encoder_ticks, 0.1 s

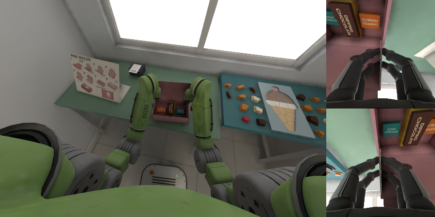R joints -13 -7 44 92 128 128 57, 562 -119 974, 47 -1 -88, 4 100 1, 0, tips 19 -7 145, 18 6 145, -18 6 145, -18 -6 146. L joints -14 -4 40 95 126 129 57, 561 110 974, 47 1 -88, -5 100 -2, 0, tips 19 7 146, 18 -5 146, -18 -5 146, -18 7 146. Torso joints 725. Base. Head 6 58. Camera 104 7 1557, 53 6 -85, 11 -99 0
1905,1973,2546,3097,3503,3501,2693,0,19,-7,145,18,6,145,-18,6,145,-18,-6,146,1890,2001,2499,3128,3485,3521,2696,0,19,7,146,18,-5,146,-18,-5,146,-18,7,146,725,0,0,2048,2117,2707

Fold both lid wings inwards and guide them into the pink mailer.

1889,1901,2477,3222,3572,3342,2793,0,19,17,131,18,-29,121,-18,-29,121,-18,29,121,1869,1932,2433,3248,3550,3363,2799,0,19,-19,130,18,32,119,-18,32,119,-18,-29,121,725,0,0,2048,2117,2707
